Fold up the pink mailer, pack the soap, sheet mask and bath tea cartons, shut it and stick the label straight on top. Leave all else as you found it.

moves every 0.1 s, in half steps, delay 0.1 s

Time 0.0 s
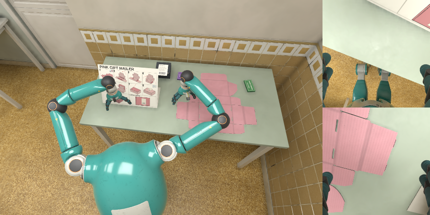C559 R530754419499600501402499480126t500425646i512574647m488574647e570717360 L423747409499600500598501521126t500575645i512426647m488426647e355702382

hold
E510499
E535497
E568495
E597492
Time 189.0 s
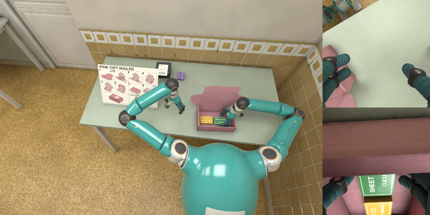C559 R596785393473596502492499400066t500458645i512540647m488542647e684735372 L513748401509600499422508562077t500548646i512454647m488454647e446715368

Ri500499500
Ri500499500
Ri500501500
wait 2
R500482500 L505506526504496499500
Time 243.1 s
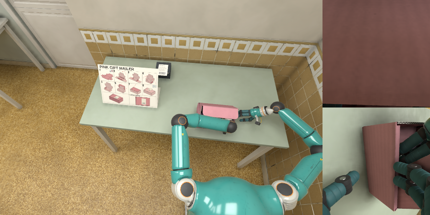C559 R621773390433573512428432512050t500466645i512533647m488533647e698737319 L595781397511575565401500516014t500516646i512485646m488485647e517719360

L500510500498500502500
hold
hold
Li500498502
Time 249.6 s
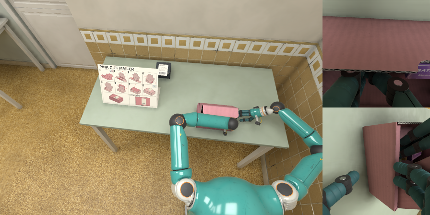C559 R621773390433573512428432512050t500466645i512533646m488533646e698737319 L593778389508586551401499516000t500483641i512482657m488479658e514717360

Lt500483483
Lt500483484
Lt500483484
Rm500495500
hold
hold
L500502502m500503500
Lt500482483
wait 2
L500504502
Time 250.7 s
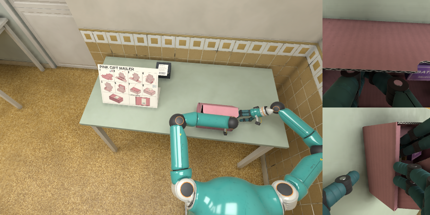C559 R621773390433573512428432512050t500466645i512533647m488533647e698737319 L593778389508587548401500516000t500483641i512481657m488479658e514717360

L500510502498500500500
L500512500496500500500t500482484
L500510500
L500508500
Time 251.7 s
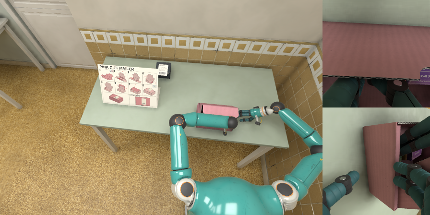C559 R621773390433573512428432512050t500466645i512533647m488533647e698737319 L593780388508588547401500516000t500482641i512481657m488478658e514718360

L492506517510498499500t500482484
L490506519512498499500
L490506521512500499500m500503500
L492506519510500499500m500502500
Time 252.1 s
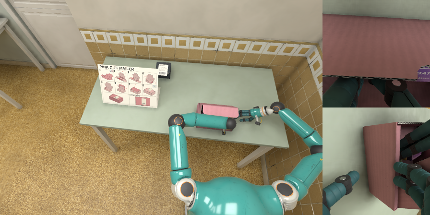C559 R621773390433573512428432512050t500466645i512533647m488533647e698737319 L591780391509585553401501516000t500482641i512480657m488478658e512719360

L491506515508500501500m500503500
L493504511506500501500t500484485m500505500
Ri500494499 L497504506t500484485m500504500
Lt500485486
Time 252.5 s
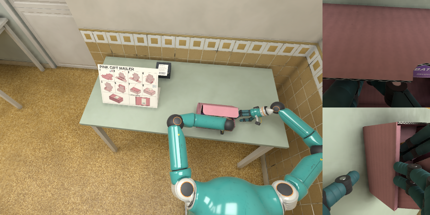C559 R621773390433573512428432512050t500466645i512533647m488533647e698737319 L590780394510581558401500516000t500481640i512480658m488477658e511719360

Rm500495499 Lm500504500
Lt500486487m500503500
hold
Lt500486488i500506499m500504500
L500498500504498500500
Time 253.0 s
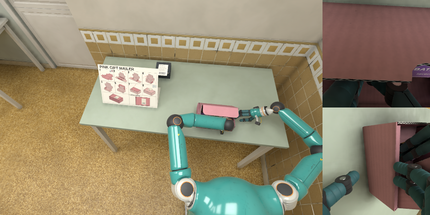C559 R621773390433573512428432512050t500466645i512533646m488533646e698737319 L590780394510581558401500516000t500481640i512480658m488477658e511719360

L502486496512498499500
R502510500 L503472494524500498500t500486489
R504506500 L501464494538500494500
R510494503i500494500 L499460486540500494500t500485488
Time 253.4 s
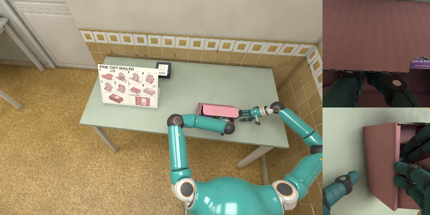C559 R621773390433573512428432512050t500466645i512533646m488533646e698737319 L590776394511572568401500516000t500482641i512481657m488478658e511718360

R521474508 L496456474528500495500t500486488
R521462532i500500501m500500501 L491456453516500496500t500485487
R515466569500504500500i500504500m500503501 L485454427510500499500t500483486e507464489
R505474598498508500500i500505500 L482450413506500499500e509452485
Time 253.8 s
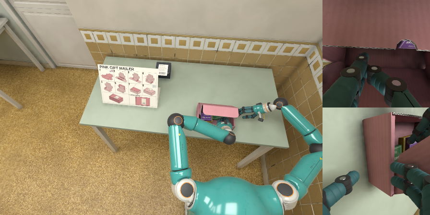C559 R625767395434574511427433513046t500466645i512529647m488530646e696735321 L589766385513558581401500516000t500482641i512480657m488478658e511714359

R503482614498512498500m500503500 L480440414t500486487
R488490604494520501500 L475434428t500485486
R461500572486528503500 L473432448t500484486
R431508551478534504500e438490542 L477440470492500499500t500481483
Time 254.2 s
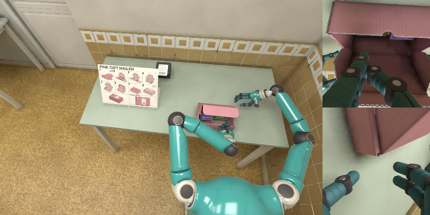C559 R623764418434574515430433524050t500466645i512533647m488533647e681735336 L584752368514556582401501516000t500482641i512480657m488478658e512703355

R402514544471538507500e428490541 L483452494481502492500t500485487
R383518539473534507500 L487464509468502485500t500483485
R376518532482524504500 L487470515456502478500t500484486m500504500
R382512523492514503500 L490472517443504471500t500485487
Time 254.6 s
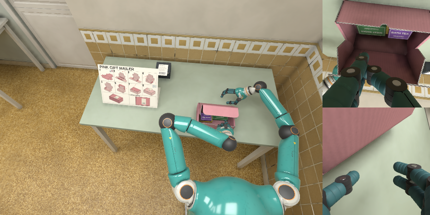C559 R601767426435574516443438554050t500466645i512533647m488533647e664734345 L580742367520568571402512516000t500481641i512480657m488478658e501699351

R389510515 L490472521432506466500t500482485
R418508508 L490474523426508461500t500483487m500503500
R462504504500500500500 L492478525420508457500t500486490
L494482525418508458500i500505498m500503500
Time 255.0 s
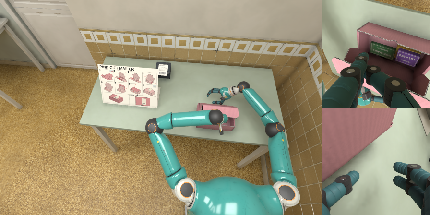C559 R580769429435574517445439557050t500466645i512533647m488533647e647735350 L578737371543586527410544506000t500481641i512480657m488477658e484708349

L496486524420506457500t500487490i500505498m500505500e483560510
L494490521426506461500i500506498
L494490519434506466500t500484487
L496492516445506473500t500484487i500506499
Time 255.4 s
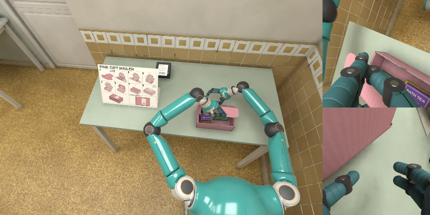C559 R580769429435574517445439557050t500466645i512533647m488533647e647735351 L577733375568569477427564477000t500481642i512480657m488477658e479721351

L497494512458504478500t500486489
L499496506472502485500t500485487
hold
Lt500482484
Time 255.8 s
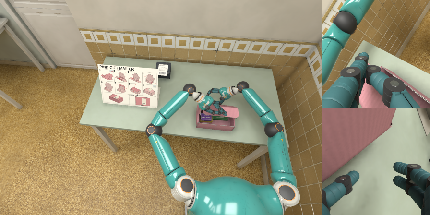C559 R580769429435574517445439557050t500466645i512533647m488533647e647735351 L577732377577550459436566460000t500481642i512480657m488477658e481731354

Lt500486488
Lt500484486
Lt500484487
Lt500486489
Li500506498
Lt500485488
L500500498498500500500t500486488
Lt500484487
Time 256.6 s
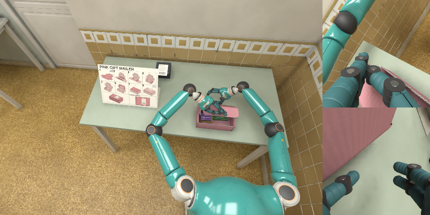C559 R580769429435574517445439557050t500466645i512533647m488533647e647735351 L577732377576550459436566460000t500481642i512480657m488477658e481731354

L500500500
Lt500485487i500502500m500507499
Lt500496494i500493500m500496500
Lt500528509i500476500m500482500
Lt500562512i500454493m500461495
Lt500591503i500446489m500449489
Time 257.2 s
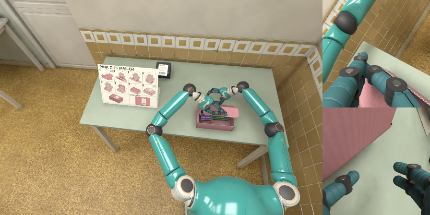C559 R580769429435574517445439557050t500466645i512533647m488533647e647735351 L577732376576550459436565460000t500482641i512479658m488476658e481731354

Lt500570496i500461489m500461490
Lt500543490i500479492
Lt500516494i500487494m500486494
Lt500505498i500489495m500490495
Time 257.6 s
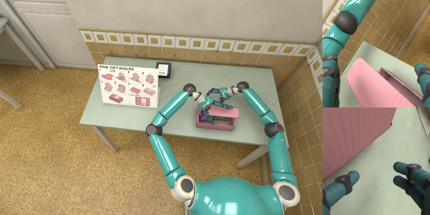C559 R580769429435574517445439557050t500466645i512533647m488533647e647735351 L577732376576549459436565460118t500568648i512433651m488434652e481731354

Re502492498 Lt500496500i500498497m500499498
R500500496 L506500503t500487500i500509498m500508498
R499500494 L515498507t500487500
R501504492 L521496508t500494500i500506498m500506498
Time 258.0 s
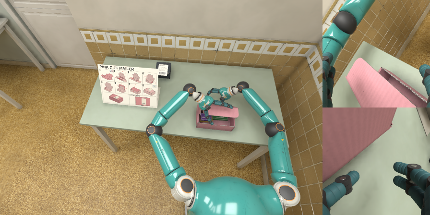C559 R580769429435574517445439557050t500466645i512533647m488533647e647734350 L577731377576549458436565460123t500571645i512431649m488431650e482731354

R501504488500502500500 L523496510t500499500i500499499m500498499
R499502488 L523496510500502500500i500501499m500501499
R499502492 L521496512t500498500i500502499
L516498517502500500500t500497500m500502499
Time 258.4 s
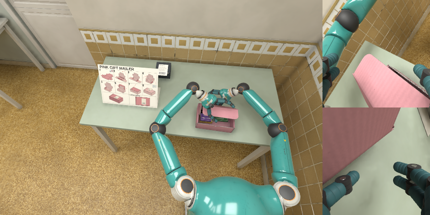C559 R580769427435574518446439558050t500466645i512533647m488533647e651734350 L582731379576550458435565460112t500565645i512437647m488436648e487730357

Rt500499500 L510502517t500499501i500499500m500499500
R498500498 L505512514504500500500t500493501i500505501m500504501
L503522510504500500500t500484502i500511502m500511502e498502500
L500528500504498500500t500475501i500519502m500518502
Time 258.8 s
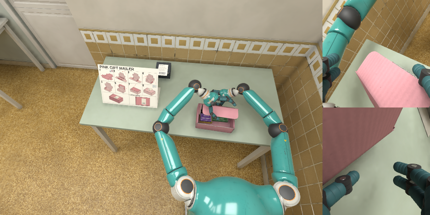C559 R580769426435574517445439558050t500466645i512533647m488533647e651735350 L585732382576550459435566461108t500563646i512439647m488438647e491730358

L497530490504496502500t500478500i500516501m500516501
Rt500499501 L497532486504496502500t500513498i500491498m500492498
L499534486504496500500t500524497
L497534492t500527496
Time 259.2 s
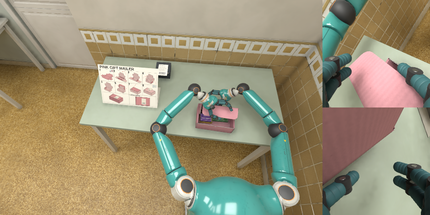C559 R580769426435574517445439557051t500465645i512533647m488533647e651735350 L584738381576552462436566462073t500543647i512454648m488453649e487732357

L498534496502498502500t500516496
L500536500504498502500
Rt500501499 L500538502504498500500
L498538504504498500500t500500499
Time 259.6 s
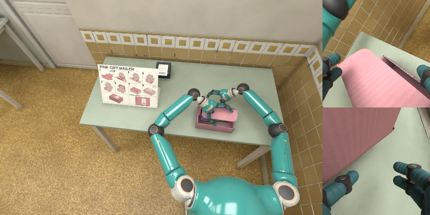C559 R580769426435574517446439558051t500465646i512533647m488533647e652735350 L584745379577553464436567462112t500569643i512440646m488440647e484736356

L498534504t500497501
L501530506504498500500t500496501
L501528512506496501500t500495502e498504498
L502520518508498501500t500492503i500504501m500505501e502498500
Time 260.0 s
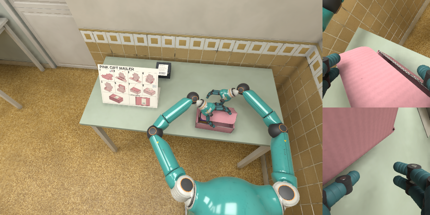C559 R580769426435574518446439557049t500467645i512533647m488533647e652735350 L584753380578554468437568463114t500569643i512440646m488436646e482740355

L504512524510498499500t500490503i500506501m500507501e504498502
L504508516t500491502
Rt500499500 L501508510502500500500
Rt500498500 L501508508m500504501
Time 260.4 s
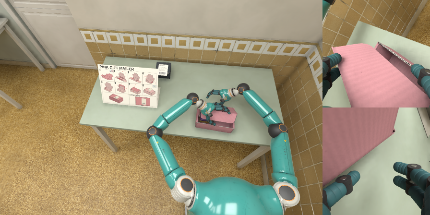C559 R580769426435574518445439557049t500467645i512533647m488533647e651735350 L585755383579556473438571466102t500560646i512441647m488440646e481739355

Lt500497501i500505501m500505501
L501506508i500506501
Rt500497500 L497492508498506500500t500498500
L495480509496512502500t500498500m500505501
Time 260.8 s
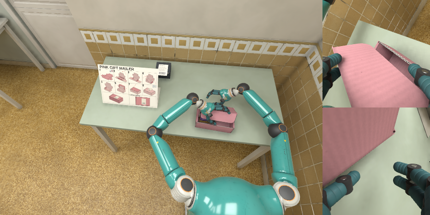C559 R580769426435574517445439557049t500467645i512533647m488533647e651735350 L584755384579556473438571467099t500557647i512442647m488441647e481739354

L499482512489510511500t500498500i500505500
R500502500 L506494516484506520500t500497500i500504500m500504500
L509506515486504523500i500504500m500504500
L509520513494502525500t500496500m500504500
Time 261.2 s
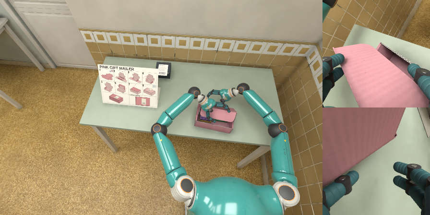C559 R580769426436574517445439557051t500465645i512533647m488533647e651735350 L584752385573558465432565466095t500556646i512446647m488443647e488736357

L505538506510504517500i500506501m500505501
L500550500523506508500t500497500
L498544500523504510500t500497500m500506501
L498532504518500516500m500505500
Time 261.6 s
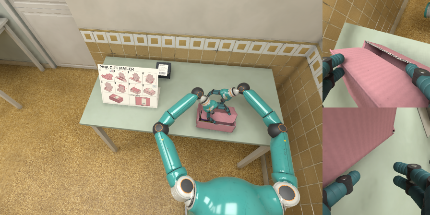C559 R580769427435574517445439556049t500467645i512533647m488533647e651735350 L585756384567567467426563478091t500552646i512445646m488444647e490735358

Rt500496500 L501526508512498523500i500506501e510472501
L503526506511496529500t500499500i500506501m500505500
L502526504510492537500i500506500m500505500
Rt500495501 L500526500510486541500
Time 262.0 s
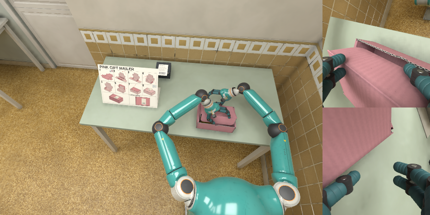C559 R580769427435574517445438556049t500467645i512533647m488533647e651735350 L585759382557578474418555486086t500550646i512448646m488447647e490731358

L500524496513478549500t500498499i500507500m500505500
L497522494514468559500
Rt500494500 L500520496514468565500t500497500i500507501m500506501
Rt500493500 L500520502512472567500t500496500i500507500m500507500e599444501
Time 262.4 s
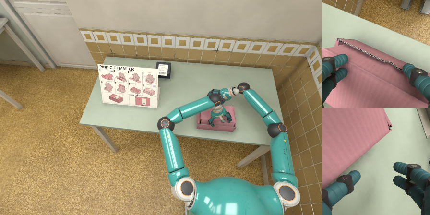C559 R580768427435574517445439556048t500468646i512533647m488533647e650734350 L585763378528595488405525479081t500548646i512452646m488449646e498721359

Rt500493499 L499524506508478560500t500494500i500506500m500507500e598462499
Rt500494499 L500524504502486546500t500493500i500505500m500507500e584484498
L502516498498494526500t500492500i500506500m500507500e548496497
Rt500499500 L500508498499498510500t500490499i500507500m500511500
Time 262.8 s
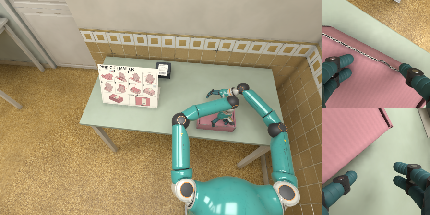C559 R580769426435575517445439557054t500463645i512533647m488533647e651734350 L585767379492600494405491469067t500542646i512460646m488456646e517714359

Lt500503500i500497500m500502501
Rt500501500
Li500494500
Rt500502500
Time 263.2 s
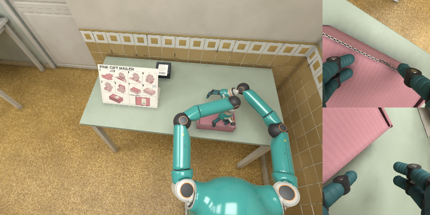C559 R580769426436575517445439558053t500463645i512533647m488533647e651735350 L585767378491599495406490468067t500542646i512459647m488457646e519713358

R510488501 L493494495
R534450501500500502500 L483454488
R556418495t500497500i500504500m500504500 L470424481498502500500t500493500i500507500m500507500
R562414480e545454484 L453440474500508498500t500488500i500512500m500512500
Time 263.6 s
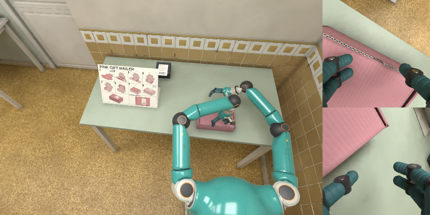C559 R583764426435574517445439558052t500464645i512533647m488533647e653733349 L583763378490599494406489468069t500543646i512458646m488457647e518711358

R552434475502498498500t500498500 L435466472500518498500t500488500i500512500m500512500
R525464486509494493500 L415478472499530494500t500488500i500512500m500512500e406490485
R502488496521492490500 L397484470499538492500t500487500i500512500m500512500e383496475
R492494501535488483500 L380486465501548490500t500487500i500512500m500513500e368506462
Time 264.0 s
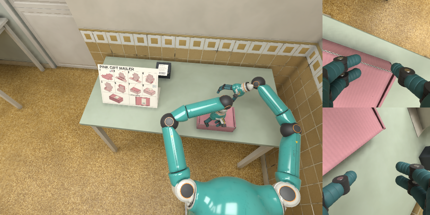C559 R594750422437575520442438552058t500462645i512537647m488537647e661725346 L566753371493600496401493485040t500529646i512472647m488471647e502707355

R494496501546482476500 L374486464501554488500t500489500i500512500m500513500e365514449
R490498499555476471500 L372488464501556488500i500505500m500506500e365520433
R490498501561474466500 L374492468501556488500i500505500m500505500e374522420
R490498501567472461500 L383492471501554488500t500495498i500503499m500504499e391518412
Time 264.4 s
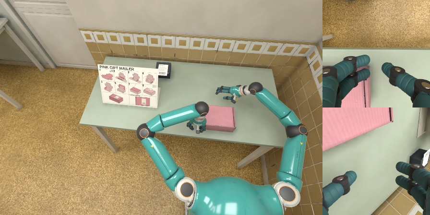C559 R592749423447575540424437518058t500462645i512537647m488537647e667723343 L539750363502600500403502525016t500516646i512483647m488484647e472709343

R488500499566470458500 L397492474501548490500t500499500i500502500m500502500
R488502499564468456500 L414494478501538492500i500502500
R488500501558470456500 L438496484500528496500
R490500503548472457500 L471498493500514498500i500501500
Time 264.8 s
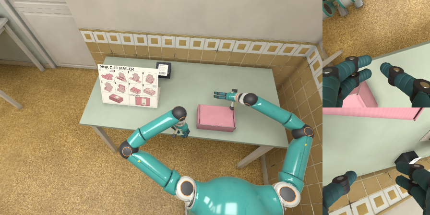C559 R590749423458564565409468473058t500462645i512537647m488537647e672721340 L517748357509600499417508555012t500515646i512485647m488486647e452713324

R490498503540476458500 L494500499
R490498503530480457500e486482503
R490498503524484456500e476474506
R490496503524488454500
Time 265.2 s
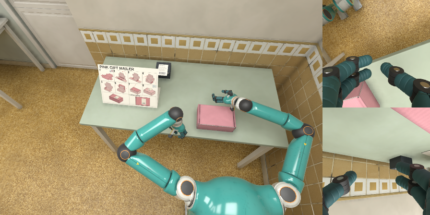C559 R588748424466556575412508453058t500462645i512537647m488537647e671719340 L516748357509600499419508559012t500515646i512486647m488486647e449713320

R488498503527490449500
R488498503533490445500
R488500501538490440500
R488498501542490438500
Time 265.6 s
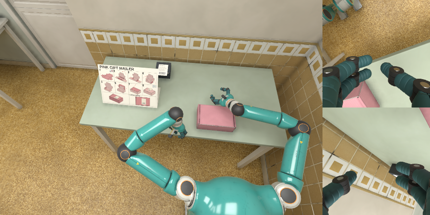C559 R586748425481549585428552454058t500462645i512537647m488537647e665714342 L515748357509600499419508558012t500515646i512486647m488486647e449713320

R488500503542492440500
R488500503543492442500e465494511
R490500503543492444500e465498511
R492500501541492448500e471498509
